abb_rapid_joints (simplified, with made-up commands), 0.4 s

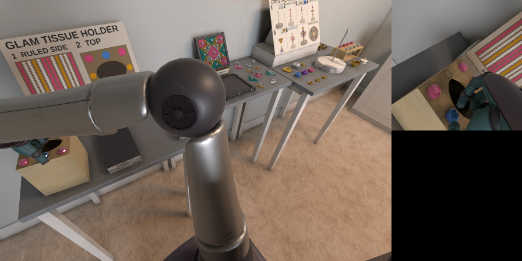R joints -4 21 47 87 -51 58 53, 513 286 152, 3 -14 -99, 98 18 0, 11, tips 18 28 106, 18 65 108, 7 43 68, -10 41 60, -22 41 54. Torso joints 490. Base. Camera 10 111 578, 59 -38 -71, -54 -84 0
MoveAbsJ [-3.8,21.3,47.1,87.5,-50.8,58.2,52.8], v10, fine, tool0;
g_MoveTo 11.3;
Set_thumb [17.5,28.0,106.1];
Set_index [17.6,65.2,108.0];
Set_middle [6.6,43.3,68.1];
Set_ring [-10.3,41.1,60.4];
Set_little [-22.1,41.1,54.2];
Set_torso [490.2];
Set_base [0.0,0.0,0.0];

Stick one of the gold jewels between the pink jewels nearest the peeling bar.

MoveAbsJ [5.6,16.1,47.6,86.8,-42.9,57.4,42.7], v150, fine, tool0;
g_MoveTo 12.0;
Set_thumb [17.5,27.8,106.1];
Set_index [17.7,65.0,107.9];
Set_middle [6.6,43.5,73.4];
Set_ring [-10.4,41.7,63.7];
Set_little [-21.7,40.4,58.2];
Set_base [0.0,-0.1,0.0];
